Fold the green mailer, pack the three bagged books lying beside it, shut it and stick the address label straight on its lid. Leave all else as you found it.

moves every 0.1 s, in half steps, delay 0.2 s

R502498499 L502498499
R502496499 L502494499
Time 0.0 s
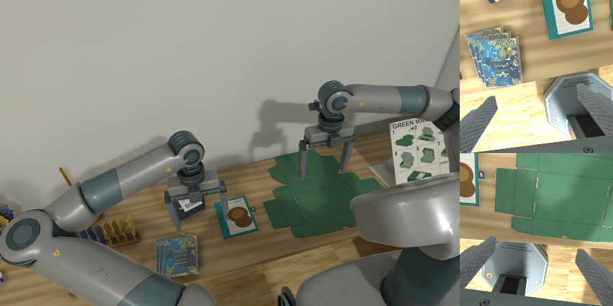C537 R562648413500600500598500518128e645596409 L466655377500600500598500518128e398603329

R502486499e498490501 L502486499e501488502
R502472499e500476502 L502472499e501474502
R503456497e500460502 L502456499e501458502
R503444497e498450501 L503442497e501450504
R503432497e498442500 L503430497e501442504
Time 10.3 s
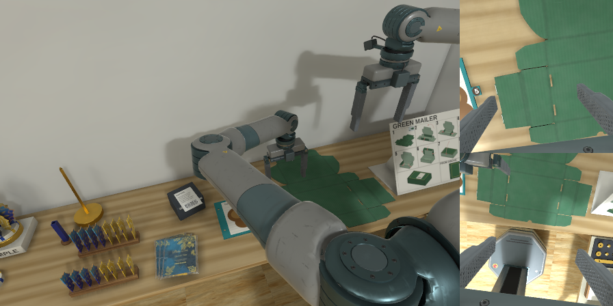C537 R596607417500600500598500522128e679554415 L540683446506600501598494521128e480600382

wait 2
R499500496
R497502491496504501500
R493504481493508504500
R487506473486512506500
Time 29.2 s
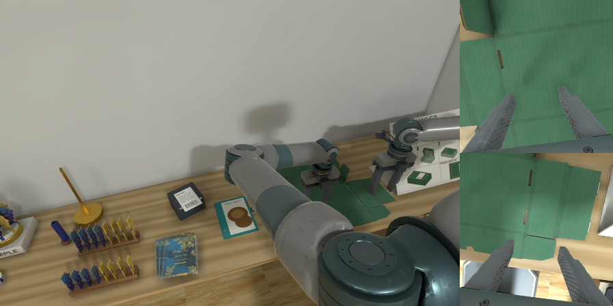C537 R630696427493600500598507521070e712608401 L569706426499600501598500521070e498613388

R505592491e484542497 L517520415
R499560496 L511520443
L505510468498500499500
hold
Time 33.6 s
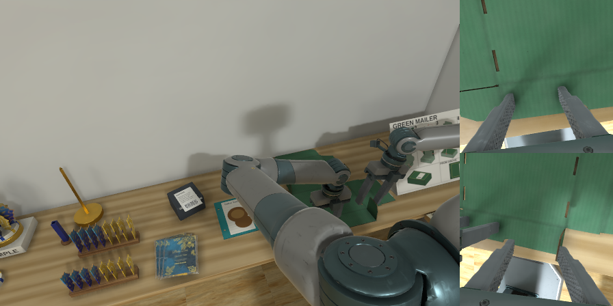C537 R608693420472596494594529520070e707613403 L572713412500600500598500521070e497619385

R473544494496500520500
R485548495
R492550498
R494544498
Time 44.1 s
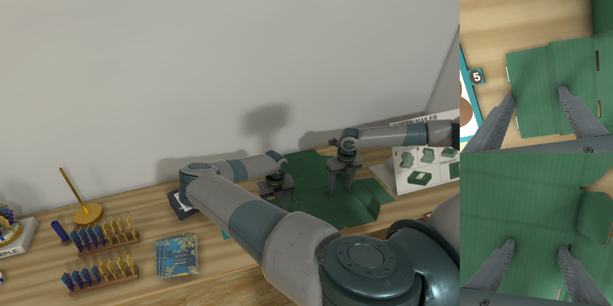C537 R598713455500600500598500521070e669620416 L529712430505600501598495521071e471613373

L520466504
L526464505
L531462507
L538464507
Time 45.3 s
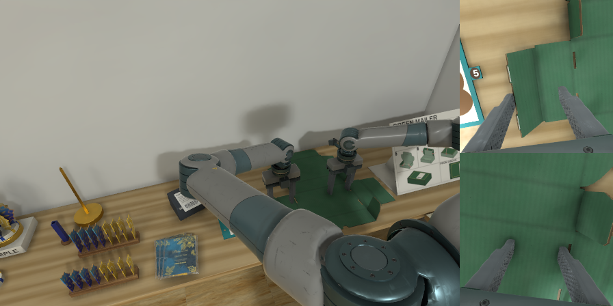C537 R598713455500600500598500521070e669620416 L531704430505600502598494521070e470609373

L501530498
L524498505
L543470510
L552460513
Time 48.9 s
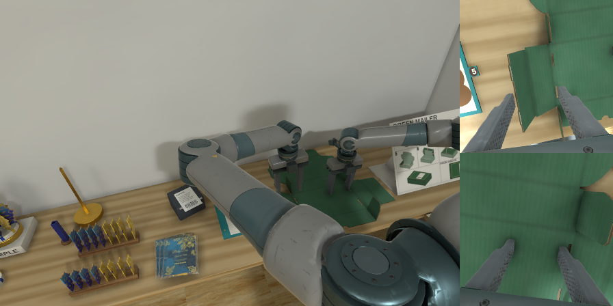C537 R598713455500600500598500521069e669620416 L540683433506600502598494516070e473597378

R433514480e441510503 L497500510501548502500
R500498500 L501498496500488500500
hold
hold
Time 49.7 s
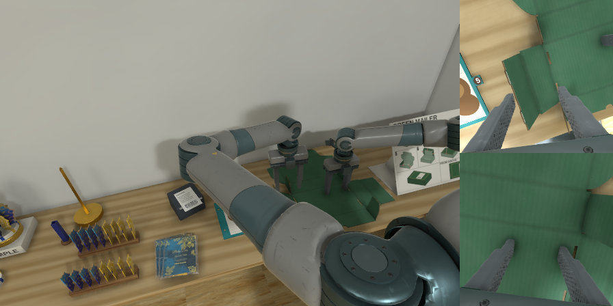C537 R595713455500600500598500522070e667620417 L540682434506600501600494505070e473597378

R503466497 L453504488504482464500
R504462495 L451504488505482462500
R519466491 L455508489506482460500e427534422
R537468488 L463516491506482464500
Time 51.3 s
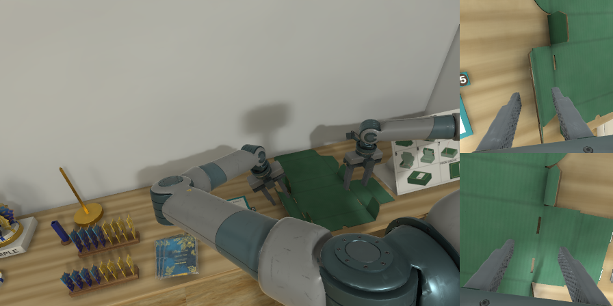C537 R612703451499600500598501521070e686614413 L534696432539592509590460520050e457613360

L501498498500500500471
hold
hold
hold
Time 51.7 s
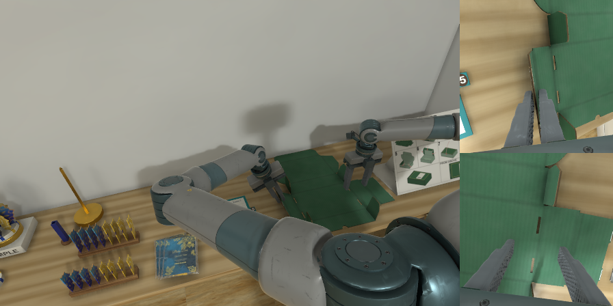C537 R612703451499600500598501521070e686614413 L534696432539592509590460520002e457613360

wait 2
L497498497
L489498495
L475498493
L462498489
L450498487
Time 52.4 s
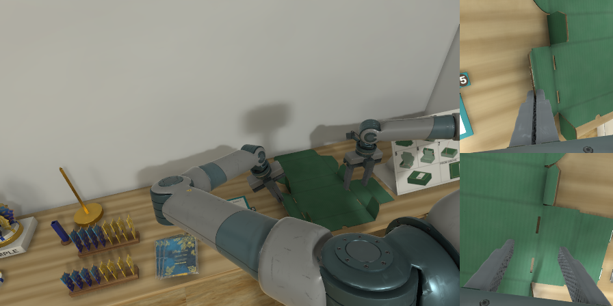C537 R612703451499600500598501521070e686614413 L532696432539592509590460520002e456613359

L442498485e476492474
L440498484e476490474
L437498486
L444498486
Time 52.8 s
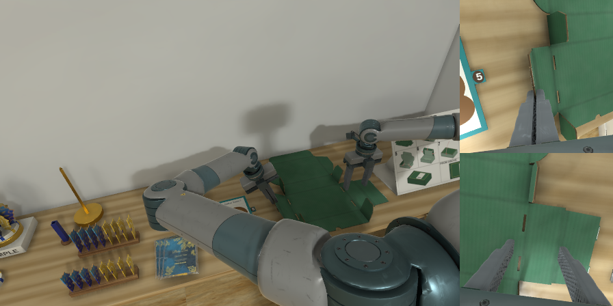C537 R612703451499600500598501521070e686614413 L524696430539592509590460520002e452612355

L451498488
L465498490
hold
hold
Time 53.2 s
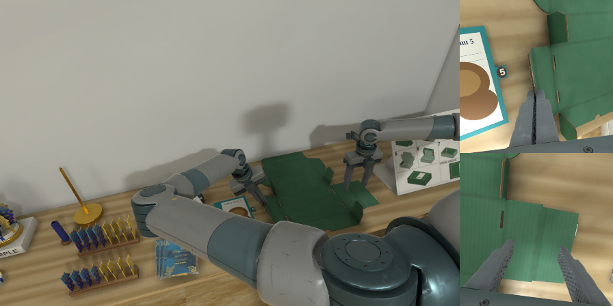C537 R612703451499600500598501521070e686614413 L514696428539592509590460520002e448611350

hold
hold
R505498497 L501498498500498500538
R509498497 L499492498
R513498498499500502500 L483458493
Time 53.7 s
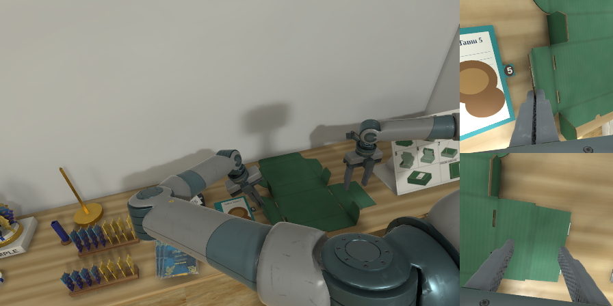C537 R612703451499600500598501521070e686614413 L514696428539592509590460520010e448611349

R515500498 L471422492499502502500
R516500496499498504500e511496497 L478412498503514505500
R516500496 L499430504504526507500
R517500499499500504500 L521460513506536508500
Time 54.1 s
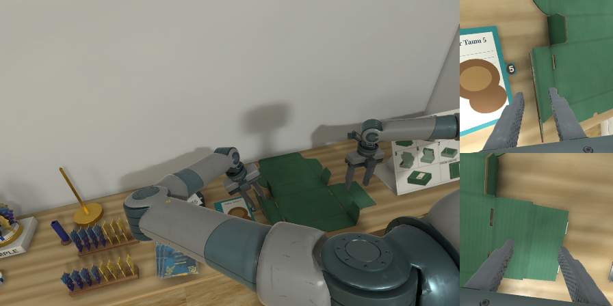C537 R614703450498600500598502521070e689614413 L510687427538592509590461518040e445606347

R517500499499500504500 L534480518505542510500e536488554
R515502498 L542492521505544510500e543490561
R514502496499500504500 L544498521507544512500
R511502497 L542502519507544512500
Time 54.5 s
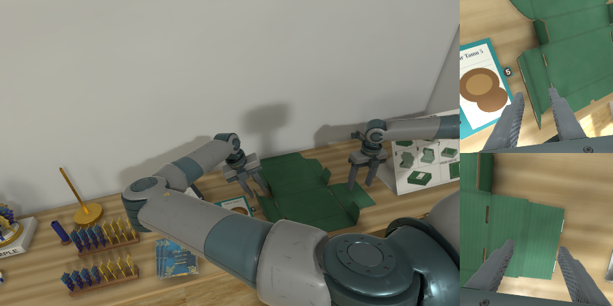C537 R617703450497600499598503521070e692613412 L513682430535593504594465500040e449603354

R511504497 L541502518507544512500
R509504498 L539506518507544511500
R507506498 L537512517507544511500
R505506497499500502500 L533516516507544511500
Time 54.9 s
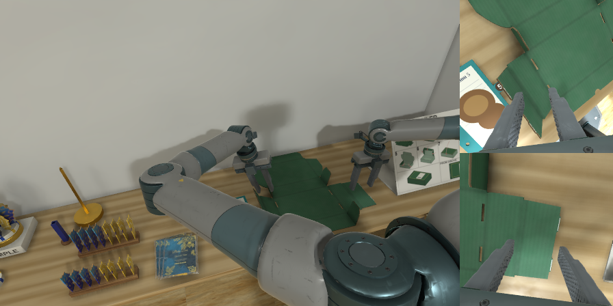C537 R619704450495600499598505521070e693613411 L521683434529596499592472471040e457603363

R505506497 L531520513507544512500
R503506497 L530524513507544512500
R503508497 L528530512507544512500
R501508498 L524534511507544511500e544508534
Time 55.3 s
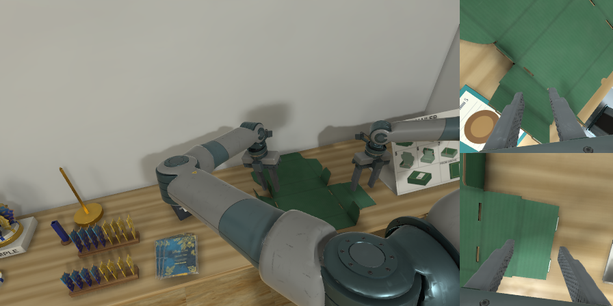C537 R620706450494600498598506521070e694614410 L526686436522598496582480447040e464604370

R501508498 L522536509507544511500
R499506498 L522538509509544511500
R501506498 L522538509509544511500
R501506498 L522540509507544511500
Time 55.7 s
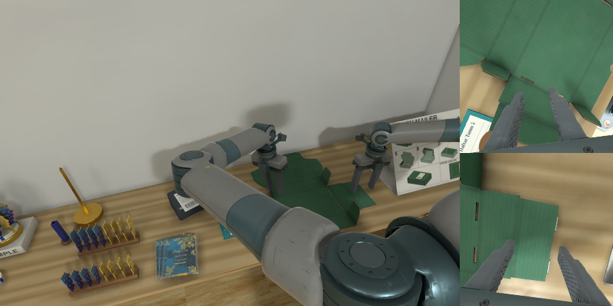C537 R620707450494600498598506521070e694615410 L530692438515599495569486429040e471605375

R501508498 L522540509507544511500
R499508498 L520540510507544512500
R499508498 L520540510509544513500
R499506498 L520538510509544511500
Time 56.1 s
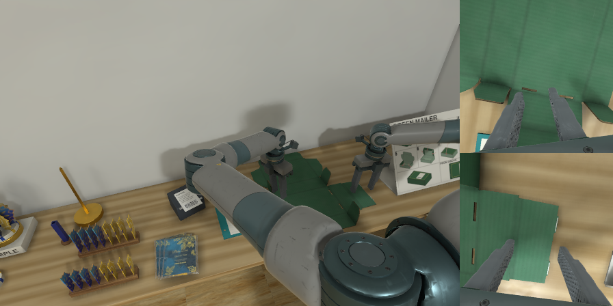C537 R620709450494600498598506521070e694616410 L534700440507600496546493412040e478608379

R499506498 L520536510507542511500
L515526506504530507500
hold
hold
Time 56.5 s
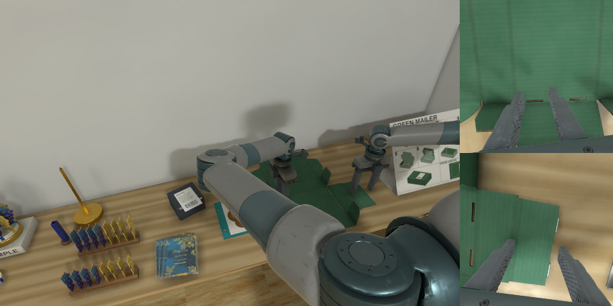C537 R620710450494600498598506521070e693617410 L538706442500600499524499403040e484611382

hold
hold
R501498498
hold
L497498497
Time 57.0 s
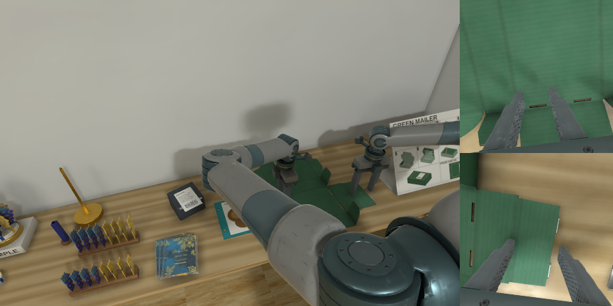C537 R620711450494600498598506521070e693617410 L538707443500600500522500403040e485611382

hold
hold
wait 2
R497498497502500501500 L499522496502502501476e510508503
L499542496502502499500
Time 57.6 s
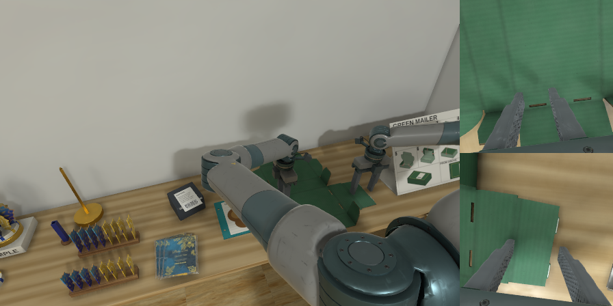C537 R620711450494600498598506521070e693617410 L538707443500600500522500403039e484611382

R495510496 L499550496
R495520496 L499542498
R493520496 L498528499
R492510498 L499524498
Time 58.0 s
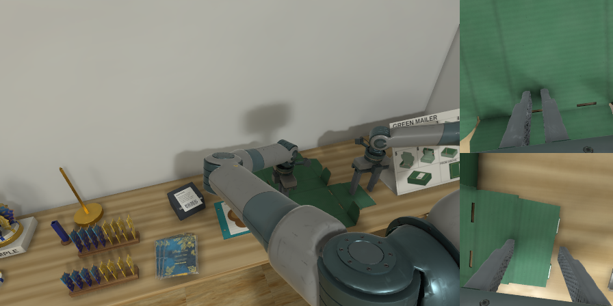C537 R619713450494600499598506521070e693618409 L538713442500600500521500402016e486614382

R490502499
R486500498
R486500498
R486498498
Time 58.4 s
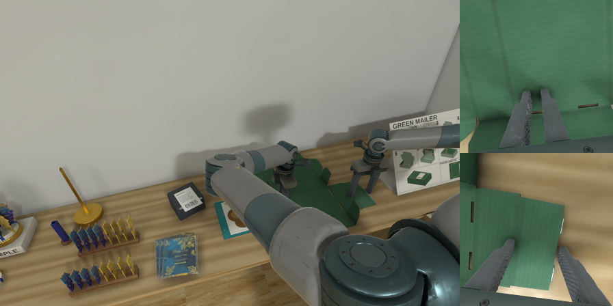C537 R618713449494600499598506521071e691619410 L538713442500600500521500402016e486615382

R490494499
R492490500 L499524498
R492484500
R490480497
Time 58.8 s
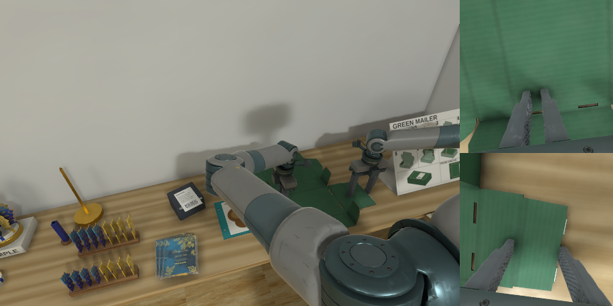C537 R617713449495600499598505521071e691619410 L538713442500600500521500402016e486615382

R488474499
R486470498
R480466496
R476464495e493480510
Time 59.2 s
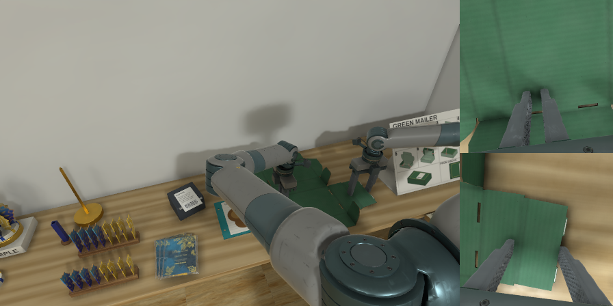C537 R617709449495600499598505521072e691617410 L538713443500600500521500402016e486615382

R469464493
R465464492
R459468490
R463472491
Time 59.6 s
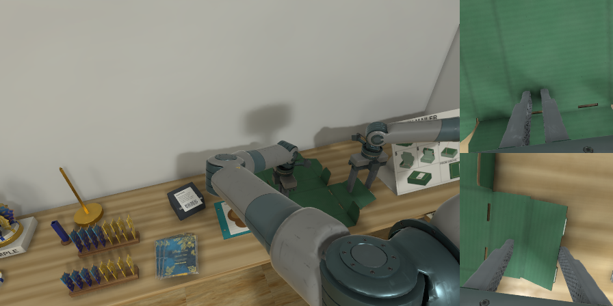C537 R614704449496600499598505521072e690614412 L538713443500600500521500402016e486615382

R484490497
R512510503
R535530508
R545542509
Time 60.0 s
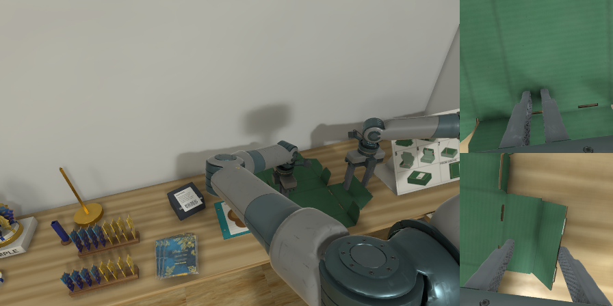C537 R612701448495600499598505521071e689613413 L538713443500600500521500402016e486615382

R539552507
R526552505
R500530500
R474498495 L497524497500500500500
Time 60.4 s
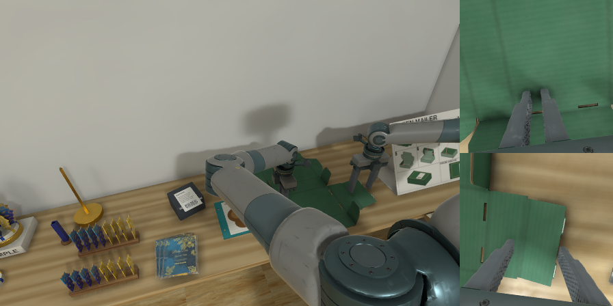C537 R618709449494600499598506521070e692617410 L538713443500600500521500402016e486615382

R457470491e472484517
R447460489e467482519
R434476485 L499524498
R426504482
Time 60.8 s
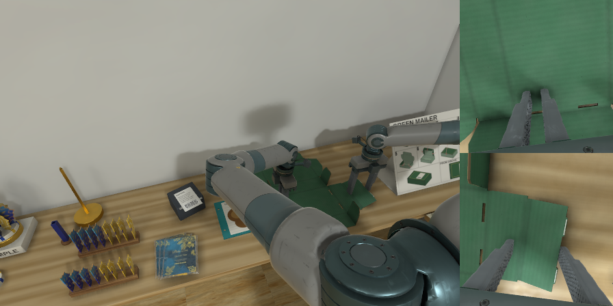C537 R614705449496600500598504521073e690615412 L538713443499600500521500402016e486615382

R439538486499498504500
R457558490
R474548495
R480528496
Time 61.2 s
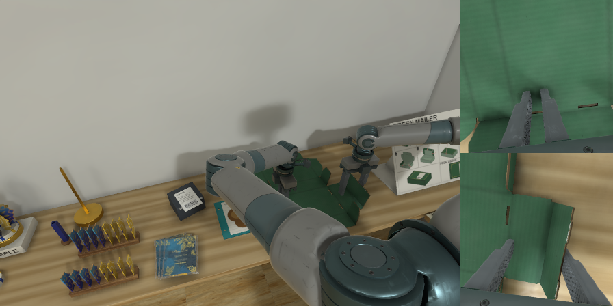C537 R605711447495600499597505522071e683618413 L538713443500600500521500402016e486615382

R482510497
R486498498
R490486499
R492478498
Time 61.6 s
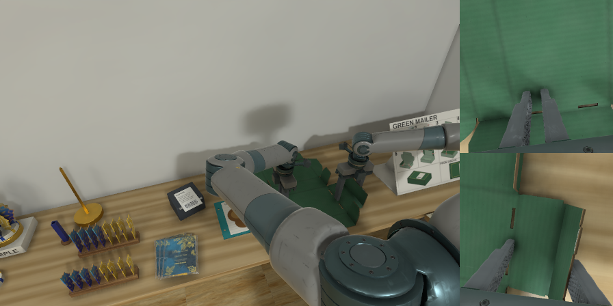C537 R603713446494600499597506522071e680621413 L538713443500600500521500402016e486615382

R492470498
R490464497
R484460497
R480458496e488476511
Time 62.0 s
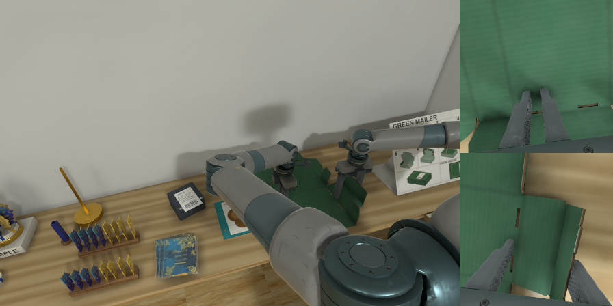C537 R601709446494600499597506522071e681619414 L538713443500600500521500402016e486615382

R473458494
R467460492499500502500
R463464491499500504500
R459468492498500506500
